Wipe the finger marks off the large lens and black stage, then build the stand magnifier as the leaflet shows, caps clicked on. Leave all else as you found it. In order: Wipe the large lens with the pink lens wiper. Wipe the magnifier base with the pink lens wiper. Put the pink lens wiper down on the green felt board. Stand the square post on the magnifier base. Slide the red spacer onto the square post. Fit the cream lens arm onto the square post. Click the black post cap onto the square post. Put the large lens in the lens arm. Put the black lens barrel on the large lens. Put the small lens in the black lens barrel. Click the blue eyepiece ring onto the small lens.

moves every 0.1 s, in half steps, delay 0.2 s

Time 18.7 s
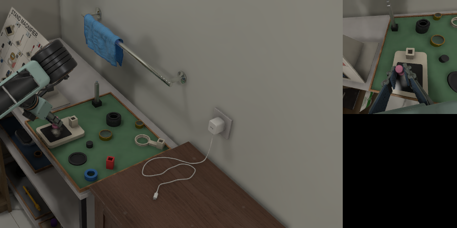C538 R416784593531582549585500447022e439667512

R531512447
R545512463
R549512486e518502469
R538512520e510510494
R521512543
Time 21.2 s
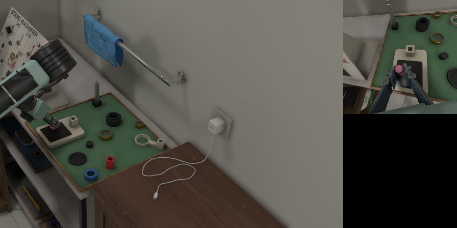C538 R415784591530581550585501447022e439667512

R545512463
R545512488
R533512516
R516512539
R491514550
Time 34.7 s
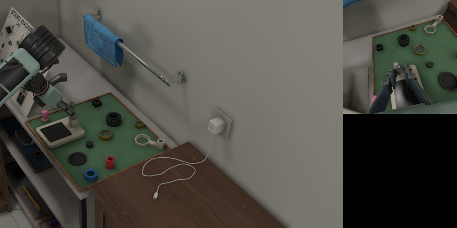C538 R432775598546581536561500421024e431660516

R500488500e503496492
R500472500
R502446499
R500424500
R502410499
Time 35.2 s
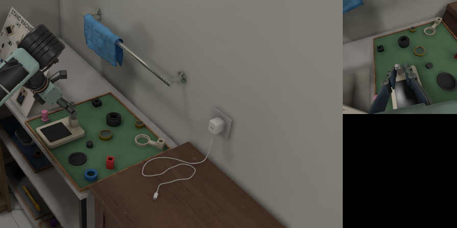C538 R432771598546581536561500421024e431658514

R505404496500502500500e478446453
R511400488500506500500e477450449
R520406480500510500503e475452447
R531414468500516500500e474456449
R543424455498524501503
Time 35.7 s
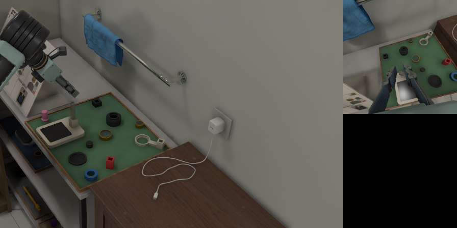C538 R434746596547581535559501419024e425644502

R554440440498530501500
R560458432498534501503
R562476431498534501500
R565488428497536500503e495490473
R566502427497536500500e503496479
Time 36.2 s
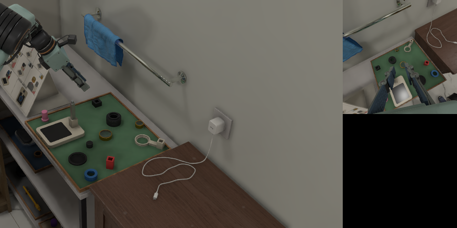C538 R447729581553582522537501407032e418634489

R565512428498536501500e505500485
R563526429500536500503e513506491
R559540430500536500505
R549560441498530501500
R540574455498522501500
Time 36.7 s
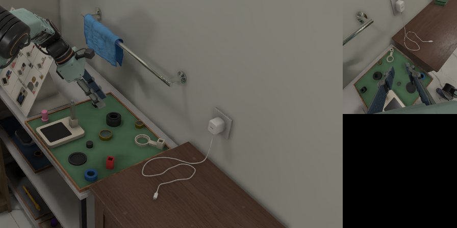C538 R464732561556582503504501400040e419632483

R529588467500516500500
R517594477499512498500e548544527
R508600488e550552533
R505600496500502500500e546554534
R500592500e539552535
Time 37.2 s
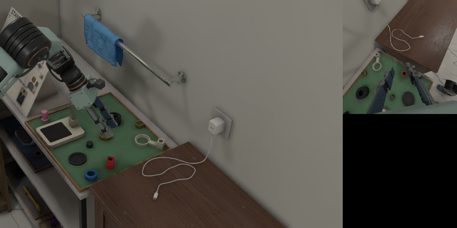C538 R473754551556583492486500401041e429641487

R497584500e533550532
R498562501
R498538501
R498516501
R500504500
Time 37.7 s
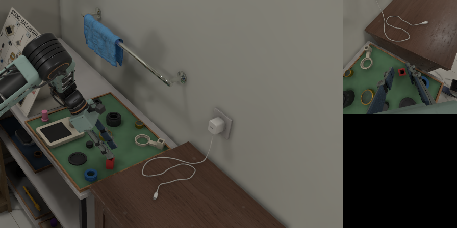C538 R473776551556583492486500401041e439654496

hold
hold
hold
hold
hold
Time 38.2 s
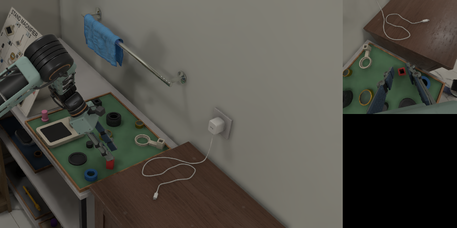C538 R473777551555583492486500401041e439656497

R499510498500500500497
R497522497
R497538497
R497548497500502500500
R499542498
